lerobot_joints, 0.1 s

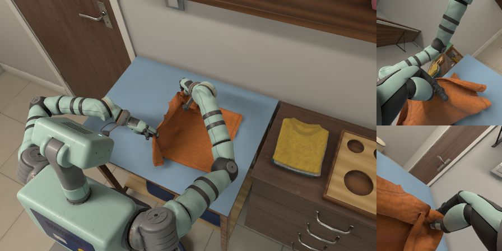R joints 77 33 -38 74 92 -62 1, 672 0 126, 19 29 -94, 50 79 35, 0, tips 11 29 106, 18 41 105, 3 44 107. L joints 69 62 -50 130 97 -45 9, 412 15 128, 6 -38 -92, -14 91 -39, 0, tips 10 -63 89, 16 -28 98, 3 -63 106. Torso joints 159. Base. Camera -14 -481 1125, 45 32 -83, 46 -88 -10
{"right_j1.pos": 77.1, "right_j2.pos": 32.6, "right_j3.pos": -37.7, "right_j4.pos": 73.7, "right_j5.pos": 92.1, "right_j6.pos": -61.8, "right_j7.pos": 0.5, "right_grip.pos": 1, "right_thumb_x.pos": 11.3, "right_thumb_y.pos": 29.4, "right_thumb_z.pos": 105.5, "right_index_x.pos": 18.4, "right_index_y.pos": 41.1, "right_index_z.pos": 105.2, "right_middle_x.pos": 3.5, "right_middle_y.pos": 43.7, "right_middle_z.pos": 107.4, "left_j1.pos": 68.7, "left_j2.pos": 62.2, "left_j3.pos": -50.2, "left_j4.pos": 129.8, "left_j5.pos": 97.0, "left_j6.pos": -45.3, "left_j7.pos": 8.8, "left_grip.pos": 0, "left_thumb_x.pos": 9.9, "left_thumb_y.pos": -63.2, "left_thumb_z.pos": 88.7, "left_index_x.pos": 15.8, "left_index_y.pos": -27.7, "left_index_z.pos": 98.1, "left_middle_x.pos": 2.9, "left_middle_y.pos": -62.6, "left_middle_z.pos": 106.3, "t1.pos": 159.4, "forward.pos": 0.0, "left.pos": 0.0, "turn_left.pos": 0.0}

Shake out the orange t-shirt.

{"right_j1.pos": 77.7, "right_j2.pos": 28.8, "right_j3.pos": -39.8, "right_j4.pos": 70.3, "right_j5.pos": 89.4, "right_j6.pos": -60.5, "right_j7.pos": 0.6, "right_grip.pos": 0, "right_thumb_x.pos": 17.9, "right_thumb_y.pos": 69.7, "right_thumb_z.pos": 81.9, "right_index_x.pos": 13.2, "right_index_y.pos": 15.5, "right_index_z.pos": 88.6, "right_middle_x.pos": 4.6, "right_middle_y.pos": 26.5, "right_middle_z.pos": 96.9, "left_j1.pos": 63.8, "left_j2.pos": 64.5, "left_j3.pos": -49.1, "left_j4.pos": 130.2, "left_j5.pos": 98.0, "left_j6.pos": -45.7, "left_j7.pos": 4.3, "left_grip.pos": 0, "left_thumb_x.pos": 18.0, "left_thumb_y.pos": -70.5, "left_thumb_z.pos": 82.2, "left_index_x.pos": 14.4, "left_index_y.pos": -22.0, "left_index_z.pos": 94.2, "left_middle_x.pos": 3.5, "left_middle_y.pos": -56.8, "left_middle_z.pos": 105.1, "t1.pos": 159.6, "forward.pos": 0.0, "left.pos": -0.2, "turn_left.pos": 0.0}
